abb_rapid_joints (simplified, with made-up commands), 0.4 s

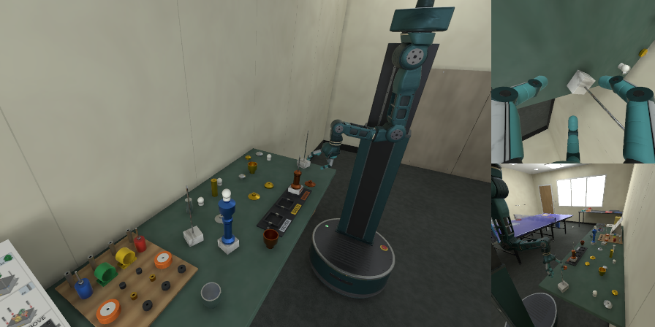R joints 67 -11 111 0 -101 40, 141 -296 82, -20 -59 -78, -22 -75 62, 91, tips 0 -54 153, 47 27 152, -47 27 152. Torso joints 805. Base. Camera 1383 0 697, -75 -47 -47, -54 84 1
MoveAbsJ [66.8,-11.4,110.7,0.2,-101.1,40.4], v10, fine, tool0;
g_MoveTo 91.3;
Set_thumb [0.0,-54.1,152.6];
Set_index [46.6,26.9,152.2];
Set_middle [-46.7,27.0,152.5];
Set_torso [805.3];
Set_base [0.0,0.0,0.0];

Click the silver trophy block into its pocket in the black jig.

MoveAbsJ [67.6,-11.3,110.1,1.3,-100.1,44.0], v20, fine, tool0;
g_MoveTo 91.8;
Set_thumb [0.0,-54.0,152.4];
Set_index [47.2,26.6,152.2];
Set_middle [-46.8,27.3,152.0];
Set_base [0.2,0.0,0.0];
